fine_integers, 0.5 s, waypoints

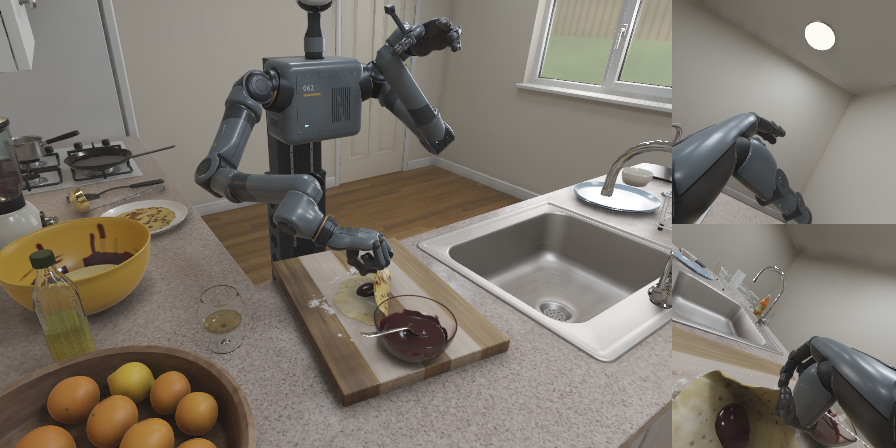R 683 -202 104, 31 33 -89, 60 66 45, 0, tips 17 36 107, 24 48 108, 6 44 67, -13 42 60. L 563 -30 549, 55 -81 -21, -81 -46 -36, 96, tips 17 13 122, 29 -106 124, 6 -107 125, -18 -107 121. Camera 1288 -694 602, -76 48 -45, 53 85 1
68327,-20211,10432,10549,27019,6451,0,1711,3606,10707,2400,4778,10801,560,4381,6741,-1340,4179,5964,56285,-2987,54914,17165,-13625,16930,9600,1684,1261,12196,2905,-10594,12350,560,-10686,12460,-1799,-10704,12098

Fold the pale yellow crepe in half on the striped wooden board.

64139,-24837,8003,10208,26362,7896,35,1741,3858,10600,2400,4476,10591,560,4379,6785,-1326,4154,5976,56315,-2930,54894,17187,-13611,16941,9600,1684,1261,12197,2905,-10594,12350,560,-10686,12460,-1800,-10704,12098
